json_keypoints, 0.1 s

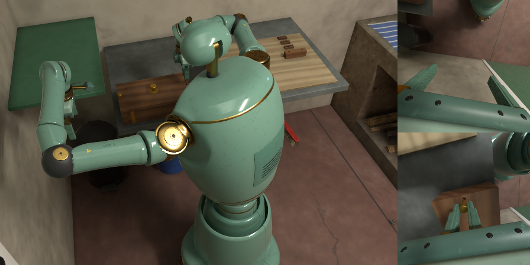R 412 -183 136, 0 0 -100, -81 58 0, 16. L 454 348 228, 0 0 -100, -76 65 0, 110. Base. Camera -466 773 1124, 45 -53 -72, -77 -63 -2
{"right": {"points": [411.5, -183.1, 255.6, 426.3, -194.0, 135.6, 396.7, -172.7, 135.5]}, "left": {"points": [454.8, 348.0, 348.4, 404.8, 390.2, 228.6, 504.1, 306.3, 228.2]}, "base": [0.0, 0.0, 0.000]}

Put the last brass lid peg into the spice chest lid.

{"right": {"points": [409.9, -182.3, 247.1, 418.3, -188.3, 127.1, 401.6, -176.5, 127.1]}, "left": {"points": [454.9, 347.9, 348.3, 404.9, 390.2, 228.5, 504.2, 306.3, 228.1]}, "base": [0.2, 0.1, 0.000]}
